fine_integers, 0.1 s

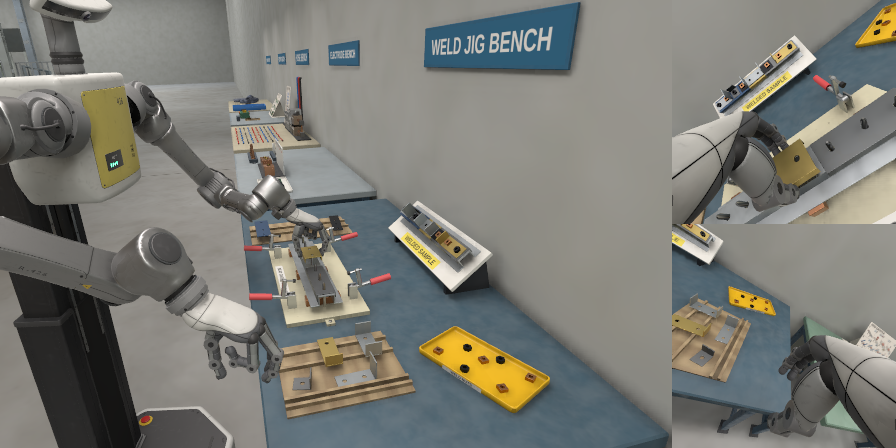R 489 -501 187, 0 0 -100, 100 -9 0, 58, tips 13 14 134, 25 88 136, 6 88 136, -11 44 71. L 577 148 93, -1 1 -100, -98 -22 0, 48, tips 13 -19 134, 25 -83 135, 7 -83 135, -11 -47 60. Base. Camera 633 -1065 649, 2 93 -36, 100 -3 -3
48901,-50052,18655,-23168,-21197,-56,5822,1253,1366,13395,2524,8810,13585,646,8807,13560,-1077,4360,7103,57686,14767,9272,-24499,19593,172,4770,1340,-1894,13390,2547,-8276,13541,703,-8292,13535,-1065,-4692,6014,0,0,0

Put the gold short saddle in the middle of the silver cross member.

48895,-50046,18661,-23174,-21202,-49,5806,1239,1379,13394,2521,8805,13587,646,8861,13561,-1076,4371,7065,57668,14735,8797,-24430,19636,155,3275,1538,-5488,12295,2358,-6377,13140,630,-6489,13028,-1063,-4626,6046,-1,-23,-2
